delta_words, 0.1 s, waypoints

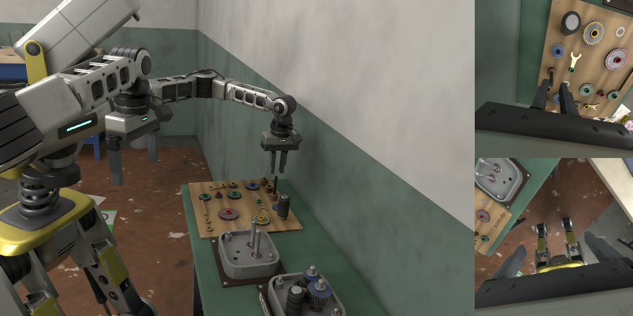R -189 333 690, 0 100 0, -37 0 -93, 110. L 154 503 1076, 0 100 -1, -97 -1 -22, 21. Base. Camera 621, 2 40 92, 100 -5 0

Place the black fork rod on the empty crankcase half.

R right 0 L right 2 down 5 away 7 cw 1 B501500500
